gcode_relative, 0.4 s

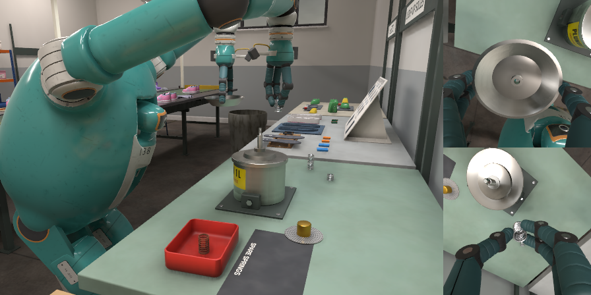R 494 -1 242, 0 0 -100, -40 91 0, 9, tips 0 -13 145, 12 13 147, -12 14 147. L 341 135 239, -2 0 -100, 0 -100 0, 114, tips 0 66 146, 12 -65 147, -12 -65 147. Base. Camera 440 -880 333, -10 97 -24, 99 11 -1

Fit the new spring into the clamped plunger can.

T1 G91 G1 X-35.5 Y-59.3 Z-5.4 A0.0 B0.0 C0.0 S0.0
T2 G91 G1 X0.0 Y0.0 Z0.0 A0.0 B0.0 C0.0 S99.1
